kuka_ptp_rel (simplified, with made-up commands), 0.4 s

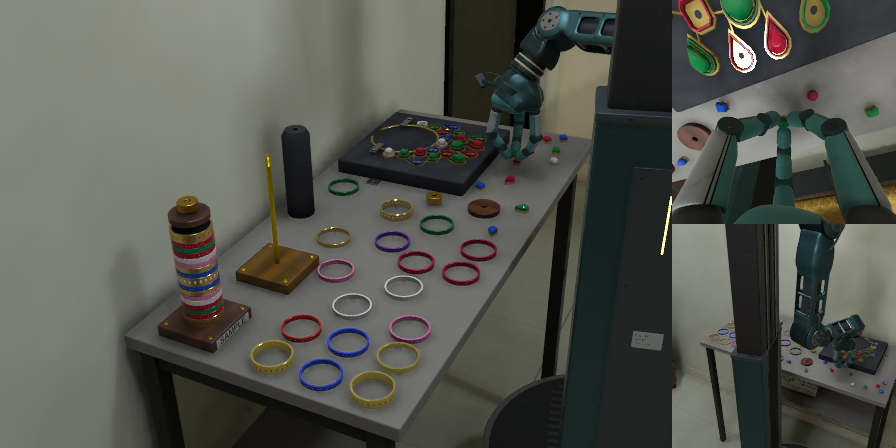R joints -57 -12 96 37 -66 110, 168 248 50, 0 0 -100, 45 -89 0, 11, tips 0 -14 152, 11 7 152, -12 7 152. Torso joints 830. Base. Camera -1338 158 739, 83 25 -49, 26 -96 -5

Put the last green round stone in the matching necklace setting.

PTP_REL {A1 1.56, A2 10.38, A3 -5.17, A4 -1.01, A5 -5.01, A6 2.51}
GRIP(0.0)
